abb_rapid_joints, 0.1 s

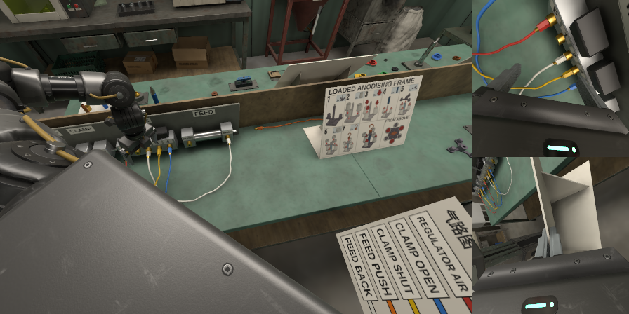R joints 94 93 -91 130 -64 29 104, 330 -375 320, 6 62 -79, 53 -69 -50, 3. L joints 40 84 -66 114 -75 -26 31, 302 581 129, -1 23 -97, 100 4 0, 110. Torso joints 874. Base. Head 33 55. Camera 111 39 739, 48 31 -82, 54 -84 0
T_ROB_R: MoveAbsJ [94.4,92.7,-91.1,129.9,-64.1,28.8,104.1], vmax, fine, tool0;
T_ROB_R: g_MoveTo 2.8;
T_ROB_L: MoveAbsJ [40.2,84.2,-65.6,114.4,-75.5,-26.0,31.2], vmax, fine, tool0;
T_ROB_L: g_MoveTo 109.8;
Set_torso [874.2];
Set_base [0.0,0.0,0.0];
Set_head [32.9,55.0];

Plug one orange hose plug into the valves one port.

T_ROB_R: MoveAbsJ [94.5,92.8,-91.0,129.9,-64.1,29.1,104.3], vmax, fine, tool0;
T_ROB_R: g_MoveTo 0.0;
T_ROB_L: MoveAbsJ [44.2,79.3,-65.7,112.7,-83.4,-24.7,45.6], vmax, fine, tool0;
T_ROB_L: g_MoveTo 110.0;
